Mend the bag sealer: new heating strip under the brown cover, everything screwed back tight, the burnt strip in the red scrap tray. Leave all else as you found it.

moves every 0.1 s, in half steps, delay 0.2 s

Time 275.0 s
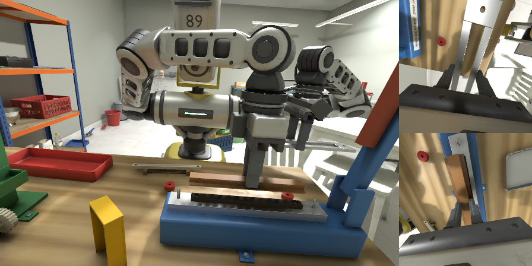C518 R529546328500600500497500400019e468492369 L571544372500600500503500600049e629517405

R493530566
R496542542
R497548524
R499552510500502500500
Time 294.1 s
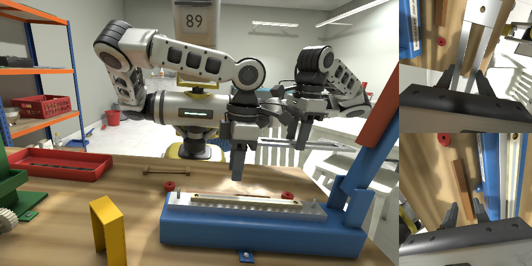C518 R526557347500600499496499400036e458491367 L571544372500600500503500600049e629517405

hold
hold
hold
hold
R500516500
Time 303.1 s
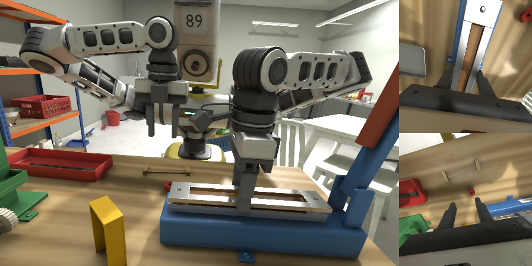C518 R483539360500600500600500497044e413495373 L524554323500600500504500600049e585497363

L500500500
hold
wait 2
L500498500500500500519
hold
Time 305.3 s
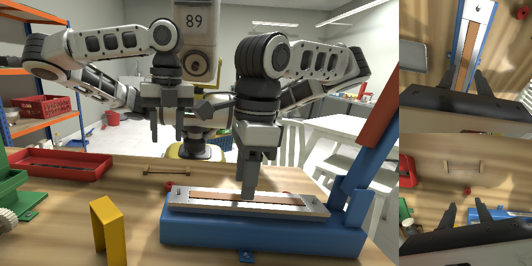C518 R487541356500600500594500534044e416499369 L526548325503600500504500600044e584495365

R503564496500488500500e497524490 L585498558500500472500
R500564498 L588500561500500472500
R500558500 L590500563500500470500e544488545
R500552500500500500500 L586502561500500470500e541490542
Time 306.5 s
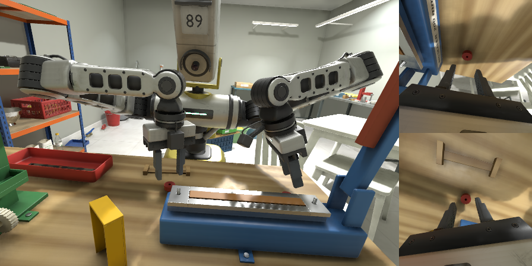C518 R488563354500600500587500550044e416510363 L563559350542591499504500600044e605494379

hold
hold
R500518498 L500518498
R502538498 L498536498
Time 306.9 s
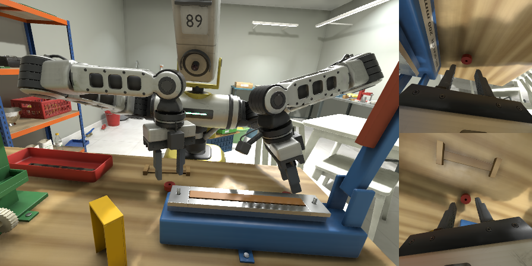C518 R488563354500600500587500550044e416510363 L563562350543590499503500600044e604495378

R502544498 L498544498
R500536500 L500536500e495508489
R500522500 L500522500e497502495
R500508500
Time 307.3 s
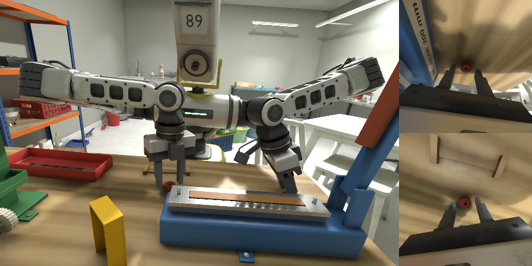C518 R489570354500600500587500550044e416513362 L562569350543590499503500600044e604498375

hold
R500500500500500500460 L500500500500500500460
R500500500500500500460 L500500500500500500460
R500500500500500500470 L500500500500500500470
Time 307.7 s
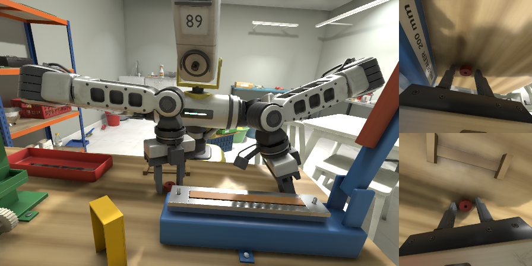C518 R489572354500600500587500550043e416514362 L562571350543590499503500600044e603498375

hold
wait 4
R500472500 L500472500
R500444500 L500440500
R500418498 L500416500
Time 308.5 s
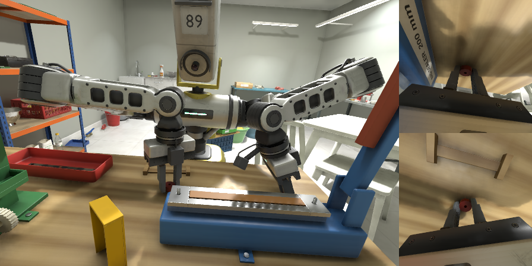C518 R488572354500600500587500550027e416514362 L562570350543590499503500600027e603498375

R501406494e508454515 L500406500e502468531
R505410480e514456512 L500408500500498500500e496468528
R511424463 L498420498500490500500e489472519
R516448440 L496448487500472500500e480480501
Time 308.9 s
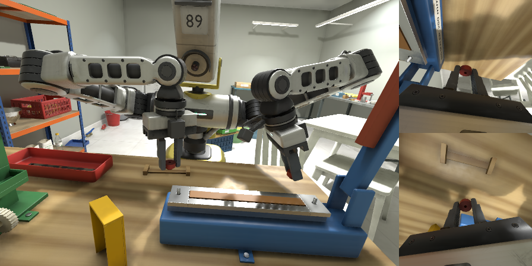C518 R489553353500600500587500550027e417507364 L562552349542591498503500600027e604493380

R521468422 L491474475500454500500e470486484
R525486409 L491494450500446500500e458494466
R525498407 L490500426500448500500e450500455
R521508422 L490502412500454500500
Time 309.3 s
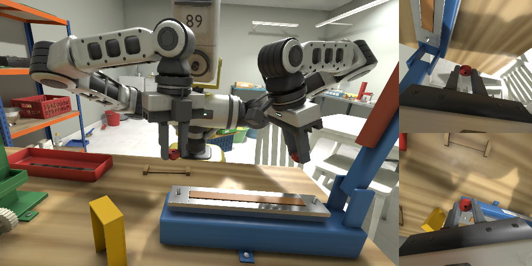C518 R493543340500600501587500550027e424503363 L561542346541591509479500598027e600488381

R514514443 L490502410498460500500
R508522469 L492506426498472500500
R504526488 L495512449498482498500
R500518498 L496520471498490498500
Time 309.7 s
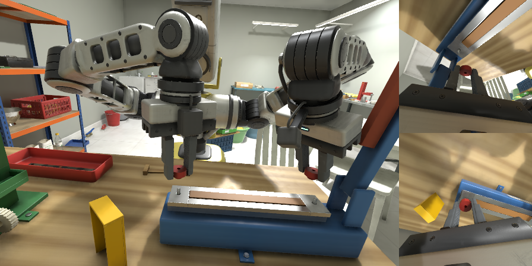C518 R497545325500600500587500550027e434505359 L559542328536591522448500585027e589490371

L498524488500496500500
L500516498
hold
hold
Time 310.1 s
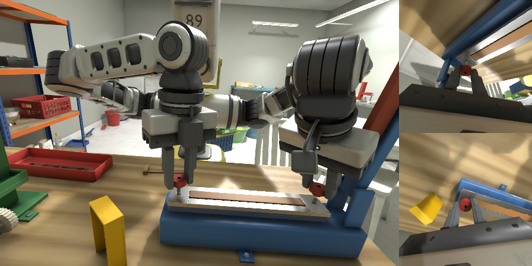C518 R497548324500600500587500550027e434506358 L558547322535590525443500582027e584493365

L500500500
hold
R500500502
L500502500
R500506502 L500508502
R500512500 L500512502
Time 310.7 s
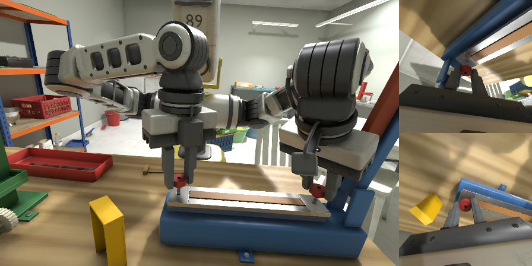C518 R497548324500600500587500550027e434506358 L558547322535591524443500582027e584493365

R500516500 L500516500
R500516500 L500514500
R500510500 L502510500
R500504500 L500504500
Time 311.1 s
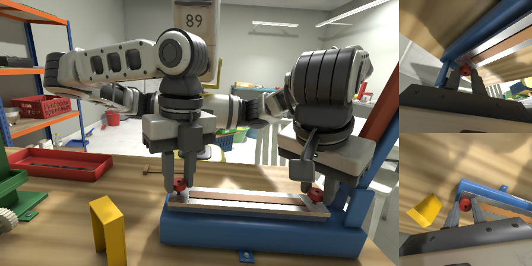C518 R497550324500600500587500550027e434507358 L558550323535591524443500582027e585494365

hold
hold
R500502500500524500500 L500502500500522500500
R500502500500550500500 L500502500500550500500e509490511
R500502500500580500500 L502502498500580502500
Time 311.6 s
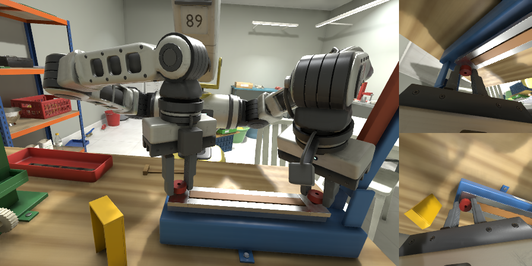C518 R497551324500600500587500550027e434508358 L558550322535591524443500582027e585495365

R500502500502602500500 L502502498500602500500
R500502500502614500500e503480508 L501504496500616500500e548496533
R500502500502620500500 L501504496500620500500
R502500500502622500500 L501504496500622500500
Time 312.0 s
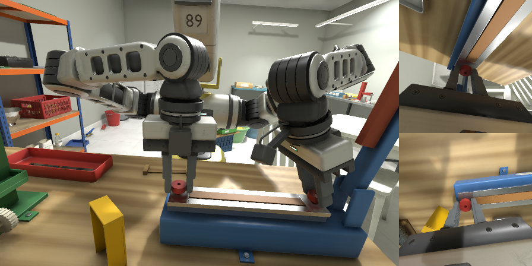C518 R497551324500600500600500498027e434506359 L558550322542591503493500600027e589493368

R502500500500622500500 L499504496502620500500e578526547
R502500500500618500500 L498504498502618500500
R502500500502612498500e505478511 L498504498500614500500
R502500498502592498500 L498502498500592500500
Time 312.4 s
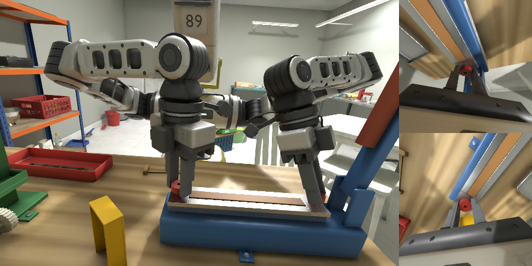C518 R497551324500600500561500421027e434502361 L558550322529591469573500568027e603496377

R502500498500562500510 L498502498500562500510
R502500498500512500500 L500502500500512500509
R500498500502464500500 L502500500502464500500
R496498499500424500500 L500498502502424500500e452456469
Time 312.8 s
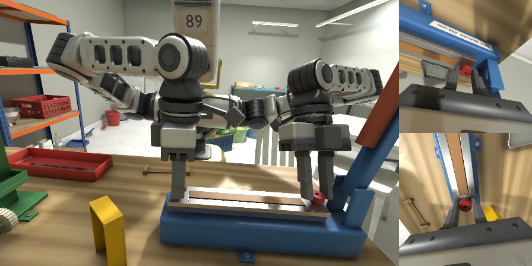C518 R497551324500600499499499400037e435498363 L558550321503590457600500508037e616505385

R496500499500398500500 L502498500500398500500
R500500500500384500500 L502498500500384498500
R500500500500380500500e497518492 L502500502500380500500e418466452
R500500500498378500500 L502500502498378500500
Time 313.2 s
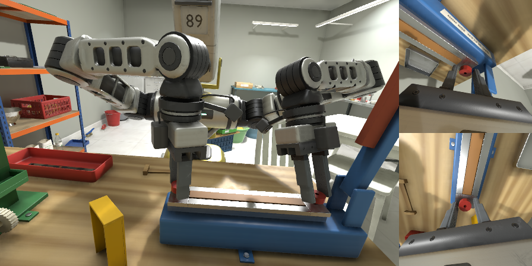C518 R497551324500600500546500411037e435501361 L558550321522591464585500553036e607498379

R500500500498378500500 L501500504498378500500
R500502498500382500500 L499502504500382500500e444498466
R500500500500388500500 L500500502500390500500
R500500502500408500500 L500498502498410500500
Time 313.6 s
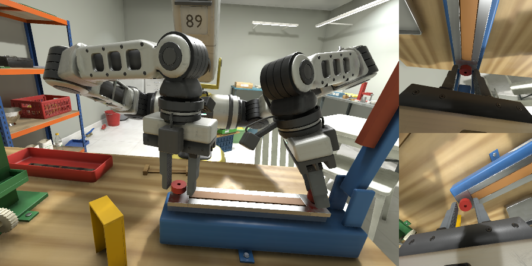C518 R497551324500600499598500480037e434505359 L558550322542591495511500599036e591493370

R500500500500438500463 L500500500500438500464
R500500500500488500500e500496502 L500500500500488500500
R500500500500536500500 L500502498500538500500
R500500500500578500500 L500502498500578500500e520488519
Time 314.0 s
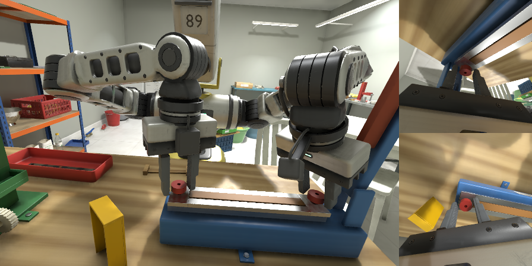C518 R497551324500600500590500545028e434509358 L558550322536591522448500585025e585494365

R500500500500604500500 L500502498498604500500
R500500500502616500500 L501502496500616500500
R500500500502620500500e503478508 L501502496500620500500e561506539
R500500500502620500500 L499502496500622502500
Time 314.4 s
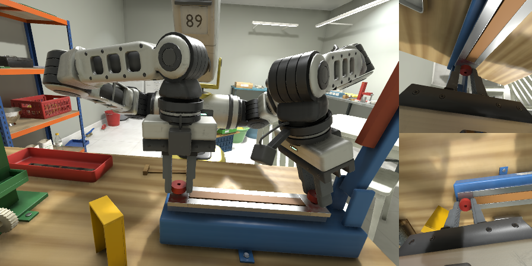C518 R497551324500600500600500498026e434506359 L558550322542591503493500600025e589493368

R500500500502620500500 L498502498500620502500
R502500500502618500500 L498502498500618500500e580538550
R502500500502612500500 L498502498500612500500
R502500500502592500500 L498502500500590500500
